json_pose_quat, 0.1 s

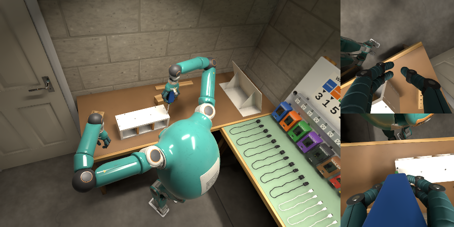R 297 -156 283, -1 0 -100, 42 91 0, 35, tips 0 -26 145, 12 25 147, -12 27 146. L 358 337 177, 1 0 -100, 84 54 1, 14, tips 0 16 146, 12 -15 147, -12 -15 147. Base. Camera -257 578 1234, 38 -52 -77, -71 -69 12
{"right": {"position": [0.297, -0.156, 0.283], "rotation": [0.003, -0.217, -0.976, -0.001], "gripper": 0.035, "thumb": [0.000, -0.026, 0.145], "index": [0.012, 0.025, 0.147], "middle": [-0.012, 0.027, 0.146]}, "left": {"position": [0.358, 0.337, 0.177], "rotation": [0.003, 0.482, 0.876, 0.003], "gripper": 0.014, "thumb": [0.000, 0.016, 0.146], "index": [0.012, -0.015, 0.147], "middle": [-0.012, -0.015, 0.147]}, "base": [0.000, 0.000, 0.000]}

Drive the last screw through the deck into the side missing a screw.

{"right": {"position": [0.297, -0.156, 0.276], "gripper": 0.021, "thumb": [0.000, 0.009, 0.128], "index": [0.012, -0.003, 0.135], "middle": [-0.012, -0.003, 0.134]}, "left": {"middle": [-0.012, -0.015, 0.146]}}
